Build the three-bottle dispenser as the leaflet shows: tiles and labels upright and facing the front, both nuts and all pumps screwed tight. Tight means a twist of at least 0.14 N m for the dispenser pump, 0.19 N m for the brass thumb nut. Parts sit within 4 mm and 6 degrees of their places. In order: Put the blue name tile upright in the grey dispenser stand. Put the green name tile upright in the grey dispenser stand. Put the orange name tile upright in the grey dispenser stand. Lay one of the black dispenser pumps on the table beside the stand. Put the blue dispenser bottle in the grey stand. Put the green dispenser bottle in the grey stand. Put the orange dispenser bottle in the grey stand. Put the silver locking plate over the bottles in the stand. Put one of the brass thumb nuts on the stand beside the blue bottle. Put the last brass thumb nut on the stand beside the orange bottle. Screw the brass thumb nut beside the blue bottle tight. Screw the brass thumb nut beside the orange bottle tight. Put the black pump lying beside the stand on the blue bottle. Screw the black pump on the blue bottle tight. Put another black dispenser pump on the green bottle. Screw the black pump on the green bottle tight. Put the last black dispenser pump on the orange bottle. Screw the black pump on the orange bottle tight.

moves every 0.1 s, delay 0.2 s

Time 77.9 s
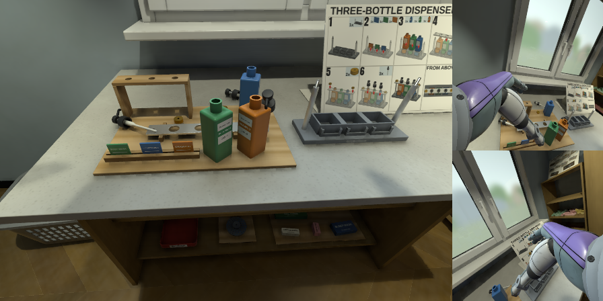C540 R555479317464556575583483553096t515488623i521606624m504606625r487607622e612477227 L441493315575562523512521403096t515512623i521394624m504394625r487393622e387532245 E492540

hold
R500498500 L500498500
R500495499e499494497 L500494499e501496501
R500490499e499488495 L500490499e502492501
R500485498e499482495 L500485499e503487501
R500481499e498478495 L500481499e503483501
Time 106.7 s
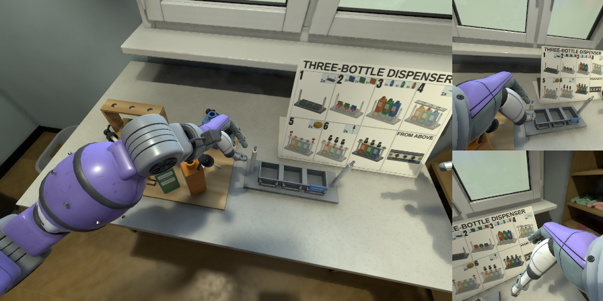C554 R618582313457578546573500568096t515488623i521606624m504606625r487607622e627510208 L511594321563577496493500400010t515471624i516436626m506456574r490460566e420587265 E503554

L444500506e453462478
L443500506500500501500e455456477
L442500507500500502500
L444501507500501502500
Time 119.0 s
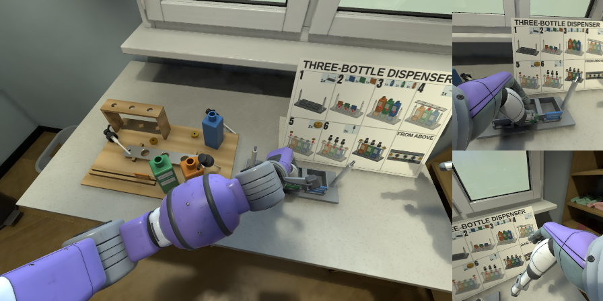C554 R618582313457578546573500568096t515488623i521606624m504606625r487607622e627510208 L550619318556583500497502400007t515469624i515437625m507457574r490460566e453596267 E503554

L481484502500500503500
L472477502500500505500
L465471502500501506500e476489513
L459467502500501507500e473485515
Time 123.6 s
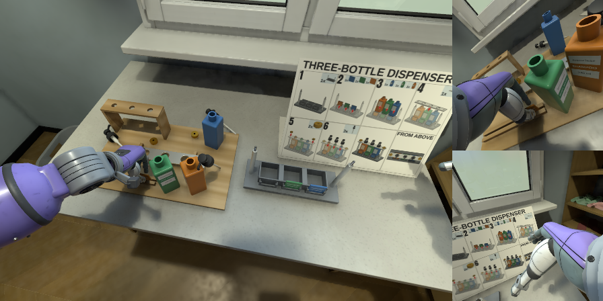C554 R618582313457578546573500568096t515488623i521606624m504606625r487607622e627510208 L446629324500600500491500400003t515467624i516441626m507456574r490460566e391566247 E503554

Lt499496500i500505500
Lt500496500i501505500
Lt500499499i501503499
Lt501494498i501507497m500500499r500500499
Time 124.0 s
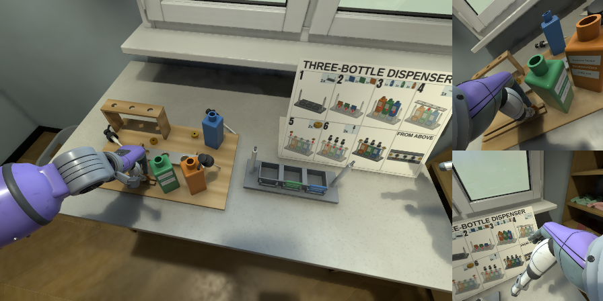C554 R618582313457578546573500568096t515488623i521606624m504606625r487607622e627510208 L446629324500600500491500400000t515463624i516445626m507456574r490460566e391566247 E503554

Lt501488495i501511495m500500497r500500497
Lt502484494i502512495
Li502511495m500500497r500500497
Li502510495m500500497r500500497
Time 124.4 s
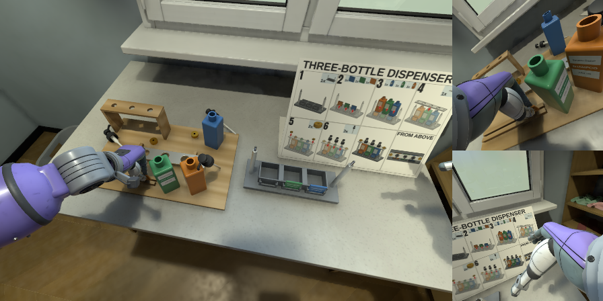C554 R618582313457578546573500568096t515488623i521606624m504606625r487607622e627510208 L446629324500600500491500400000t515463624i517449625m507456573r490460565e391566247 E503554

L500496499t502485495i502510495m500500497
L500491499i502510495m500500497r500500497
L501481500
L502473500m500500497r500499497e494487506
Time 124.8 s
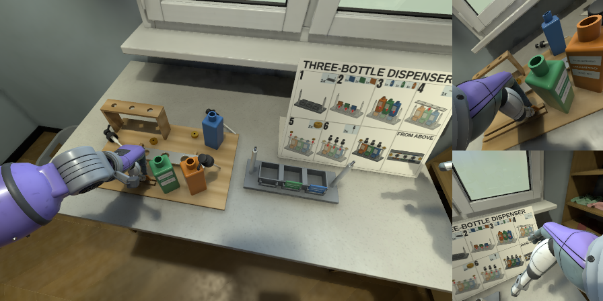C554 R618582313457578546573500568096t515488623i521606624m504606625r487607622e627510208 L446629324500600500491500400000t515463624i517450625m507456568r490460561e391566247 E503554

L504464500e494484508
L506456500i502509496m500500497r500499498
L508450500
L510448499499499500500
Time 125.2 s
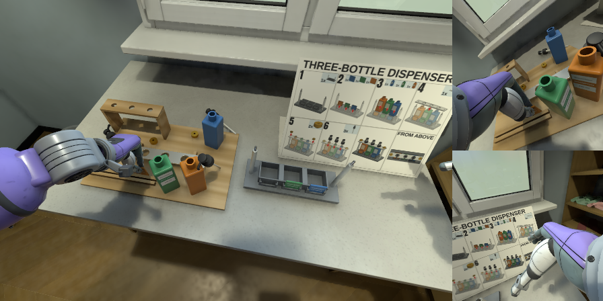C554 R618582313457578546573500568096t515488623i521606624m504606625r487607622e627510208 L447616324500600500491500400000t515464624i517450625m507456565r490459558e388560249 E503554

L512449500i500509496m500499499r500499499
L515451500
L522460499500500500500
L530470499
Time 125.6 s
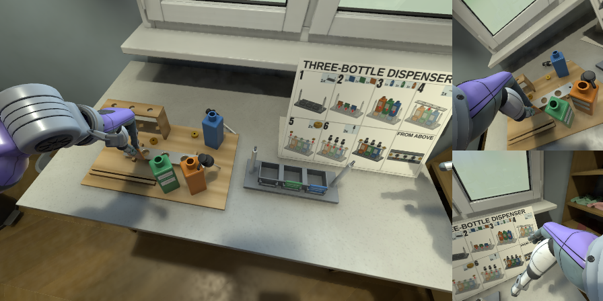C554 R618582313457578546573500568096t515488623i521606624m504606625r487607622e627510208 L452594324500600500492500400000t515464624i517450625m507456563r490458556e388556254 E503554

L540482499
L548491499e540520543
L551498498e545518541
L553500498500499500500e550516538
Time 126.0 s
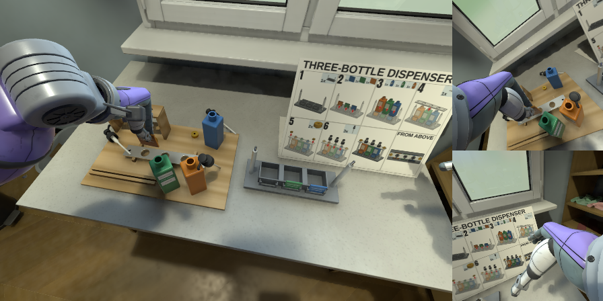C554 R618582313457578546573500568096t515488623i521606624m504606625r487607622e627510208 L466583323500600500492500400000t515464624i517450625m507455563r490457556e397561268 E503554

L554501497t504484494i502508496r500499500e549508536
L555502497e544494535
L550508498e539492528
L547515498e539501519
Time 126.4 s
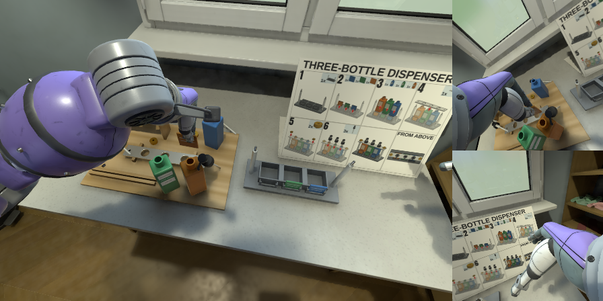C554 R618582313457578546573500568096t515488623i521606624m504606625r487607622e627510208 L489583322500600500493500400000t515463624i517450625m507455563r490457556e417567285 E503554

L544525498e538511509
L542530498e535515502
L540534498e533516498
L540538498500499499500e533516496
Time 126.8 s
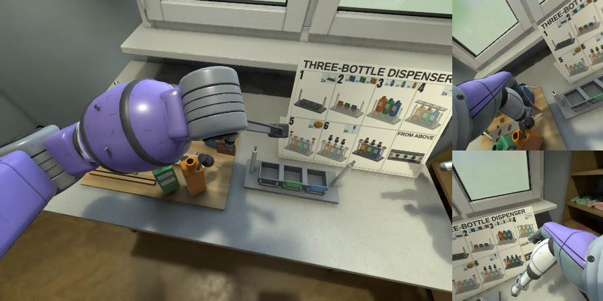C554 R618582313457578546573500568096t515488623i521606624m504606625r487607622e627510208 L508591322499600500493500400000t516463624i518450625m507455563r490457556e434567294 E503554

L538538498e531515494
L538537498e531514493
L533533498e528512493
L528528499e524509493
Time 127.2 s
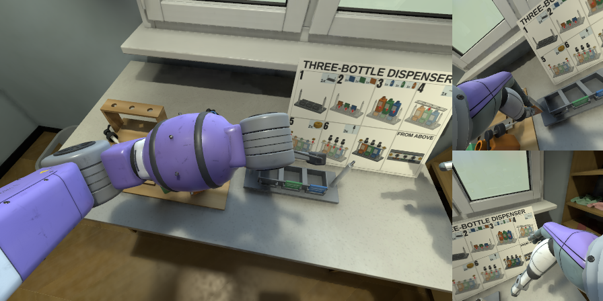C554 R618582313457578546573500568096t515488623i521606624m504606625r487607622e627510208 L525606321499600500494499400000t516463624i518450625m507455563r490457556e448574293 E503554

L520520499e517506494
L512513499
L505506500
hold
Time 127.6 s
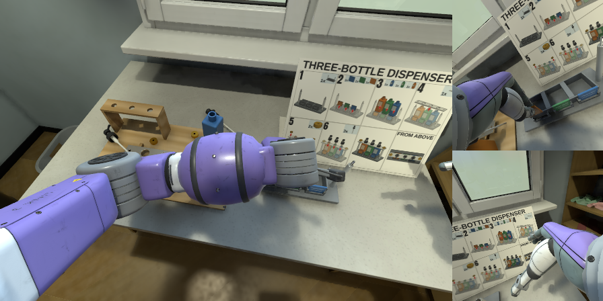C554 R618582313457578546573500568096t515488623i521606624m504606625r487607622e627510208 L536617321500600500494500400000t516463624i518450625m507455563r490457556e459578290 E503554

L500500500
hold
L499501500500499500500
L499503501501498501500
L499504501502497502500
L500505501501497502500
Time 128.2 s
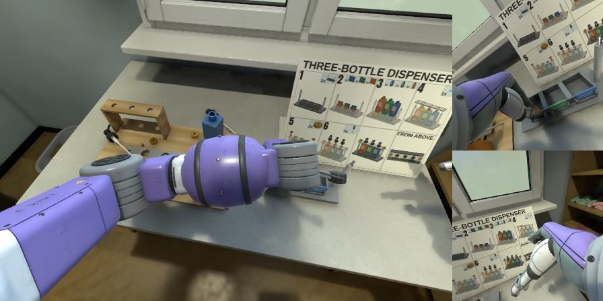C554 R618582313457578546573500568096t515488623i521606624m504606625r487607622e627510208 L537618321500600500495500400000t516463624i518450625m507455563r490457556e460578290 E503554

L500506500t504484494i500508496
L500506501
L500505501
L500505501
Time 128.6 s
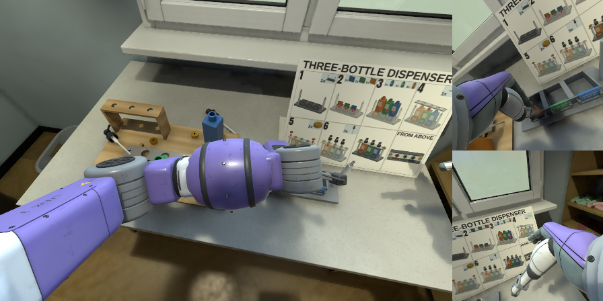C554 R618582313457578546573500568096t515488623i521606624m504606625r487607622e627510208 L537620321498600501498501400000t516463624i517450625m507455563r490457556e462579289 E503554

L501506500
L500508500
L500509500
L499510500
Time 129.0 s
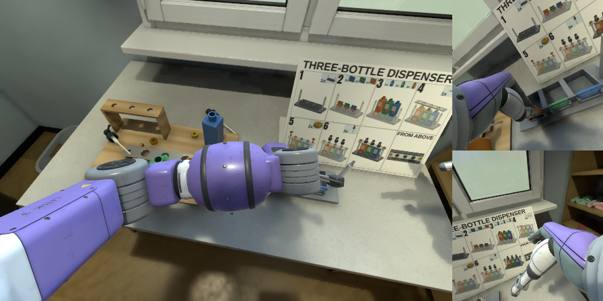C554 R618582313457578546573500568096t515488623i521606624m504606625r487607622e627510208 L537622321498600501498501400000t516464624i517450625m507455563r490457556e462580288 E503554

L499511500
L499509500
L498507500
hold
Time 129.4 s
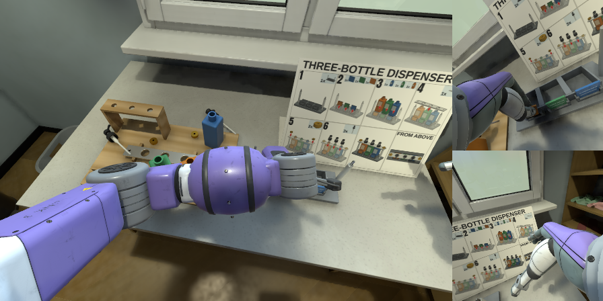C554 R618582313457578546573500568096t515488623i521606624m504606625r487607622e627510208 L537626321498600501498501400000t519464624i517450625m507455563r490457556e462581287 E503554

L498503501
Lt500483494i501507496
hold
L500500500500500500500
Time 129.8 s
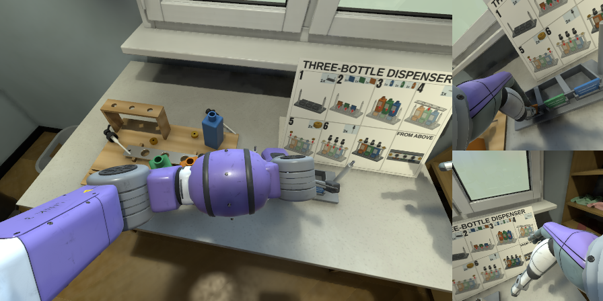C554 R618582313457578546573500568096t515488623i521606624m504606625r487607622e627510208 L537627321498600501498501400000t519464624i517450625m507455563r490457556e462581287 E503554

hold
hold
hold
Lt500486495i502512496
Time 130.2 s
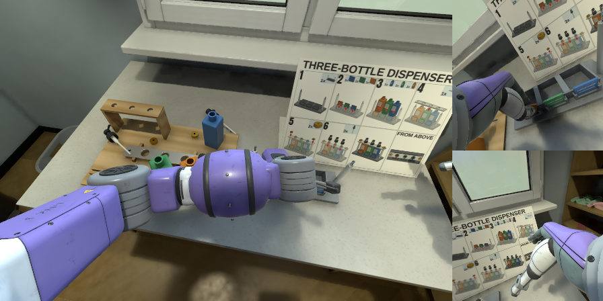C554 R618582313457578546573500568096t515488623i521606624m504606625r487607622e627510208 L537627321498600501498501400000t518462624i517448625m507455563r490457556e462581287 E503554

L500500500
hold
hold
hold
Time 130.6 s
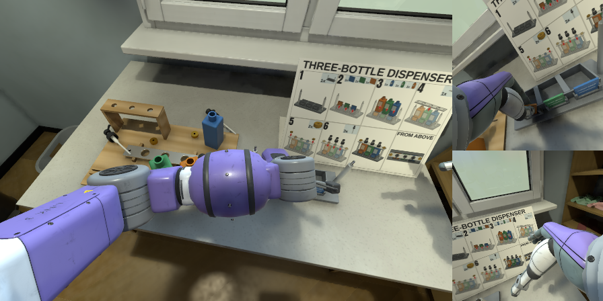C554 R618582313457578546573500568096t515488623i521606624m504606625r487607622e627510208 L537627321498600501498501400000t517461624i516447626m507455563r490457556e462581287 E503554

hold
L499501501500500501500t500492498i501507498
L498502502500500502500t500499500i500501500
L498502502500500501500t500501500i500499500
L498501501500500499500t500501500i500498500
L499496500t500501499i500497499
L500491500t500501499i499497500
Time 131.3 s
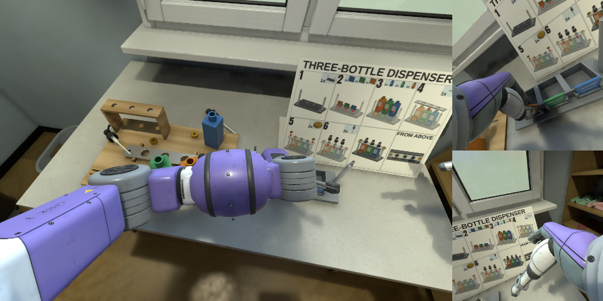C554 R618582313457578546573500568096t515488623i521606624m504606625r487607622e627510208 L537628321497600501498501400000t517463625i516447626m507455563r490457556e462581287 E503554

L501485500t499506500i499492500m500501503r500502503
L501481500m500500504r500501505
L500484500t499503501m500503505r500501505
L500489500t499500500m500501506r500501505
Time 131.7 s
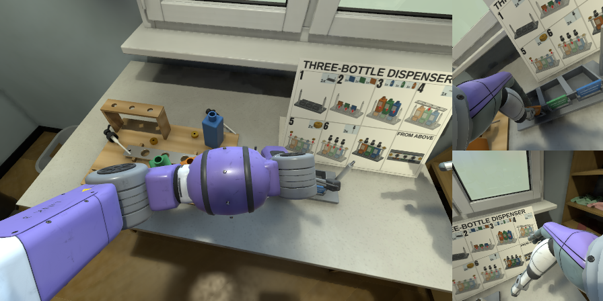C554 R618582313457578546573500568096t515488623i521606624m504606625r487607622e627510208 L536624321498600501498501400002t517466624i516443625m507456564r490457557e461581287 E503554

L500494500m500500505r500501504
Lr500501504
Lm500500502
Lm499500502
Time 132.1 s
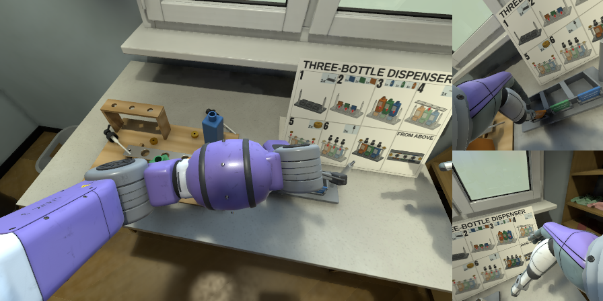C554 R618582313457578546573500568096t515488623i521606624m504606625r487607622e627510208 L537619321498600501498501400006t516469624i516437626m507457571r490459563e462579289 E503554

L500499500
L500495500
L500489500
L500479500m500500501e502491507
L500470500e503488510
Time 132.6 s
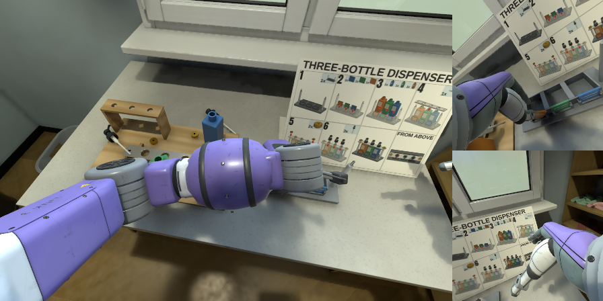C554 R618582313457578546573500568096t515488623i521606624m504606625r487607622e627510208 L537618321498600501498501400006t516468624i516437626m506457574r490459566e462579289 E503554

L500466500e505488510
L500468500e505489508
L500474500e505490507
L500484500
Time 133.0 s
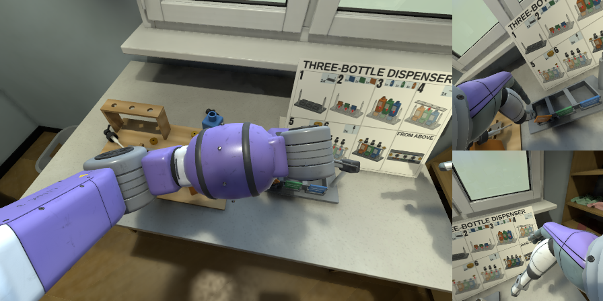C554 R618582313457578546573500568096t515488623i521606624m504606625r487607622e627510208 L537607321498600501498501400006t516468624i516437626m506457574r490459566e463575292 E503554

L500493500
L500497500
hold
hold
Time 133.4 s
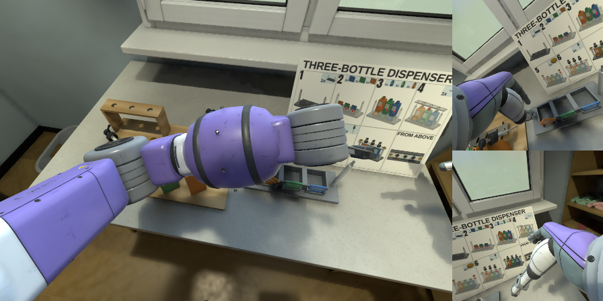C554 R618582313457578546573500568096t515488623i521606624m504606625r487607622e627510208 L536599321498600501498501400006t516468624i516437626m506457574r490459566e464572294 E503554

B500499500
B499496500
B499491500
B498486500
B497482500
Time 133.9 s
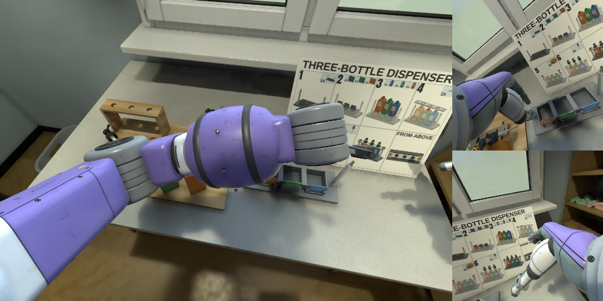C554 R618582313457578546573500568096t515488623i521606624m504606625r487607622e627510208 L537599321498600501498501400006t516468624i516437626m506457574r490459566e464572294 E503554

B496478500
B496474500
B496470500
B495467500
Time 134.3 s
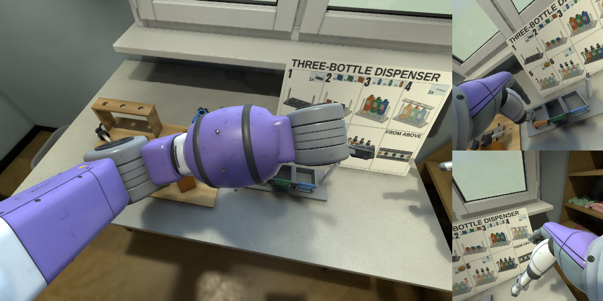C554 R618582313457578546573500568096t515488623i521606624m504606625r487607622e626510208 L537599321498600501498501400006t516468624i516437626m506457574r490459566e463572294 E503554

B495466500
B494464501
B494463501
B494461500
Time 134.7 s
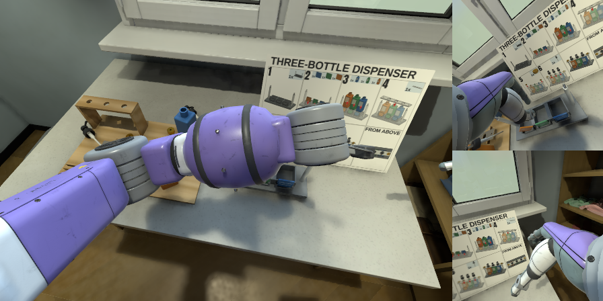C554 R618582313457578546573500568096t515488623i521606624m504606625r487607622e625510208 L536599321498600501498501400006t516468624i516437626m506457574r490459566e462572295 E503554

L501500500 B494461500
B494462500
B495463500
B495465500
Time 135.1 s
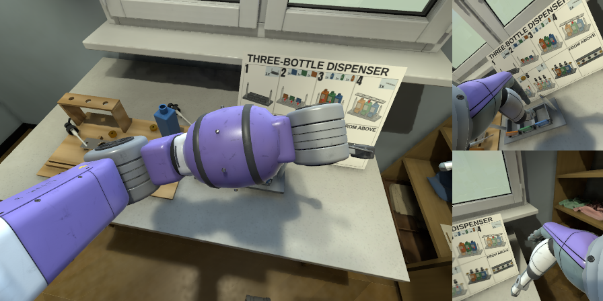C554 R618582313457578546573500568096t515488623i521606624m504606625r487607622e625510208 L536599321498600501498501400006t516468624i516437626m506457574r490459566e462572295 E503554

B495467500
B495470500
B496474500
B496477500
